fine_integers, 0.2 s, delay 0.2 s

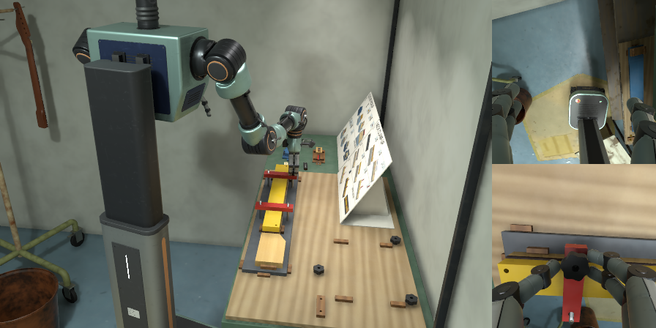R 531 -309 112, 0 0 -100, -93 -37 0, 32, tips 0 -26 145, 12 24 147, -12 23 147. L 593 181 277, 0 0 -100, 0 -100 0, 126, tips 0 75 145, 12 -74 147, -12 -74 147. Base. Camera -1102 -833 936, 83 37 -42, 41 -91 0
53089,-30878,11249,-25940,17663,31,3208,0,-2565,14529,1152,2391,14671,-1152,2315,14701,59329,18116,27745,-31408,30,-3,12610,0,7512,14545,1151,-7408,14654,-1152,-7408,14654,0,0,0

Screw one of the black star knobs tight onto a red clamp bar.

53020,-30801,11162,-31066,4463,83,4096,0,-2940,14529,1151,2818,14674,-1152,2935,14700,59337,18099,27745,-31398,29,15,12610,0,7516,14543,1152,-7410,14652,-1152,-7410,14652,0,-7,-1
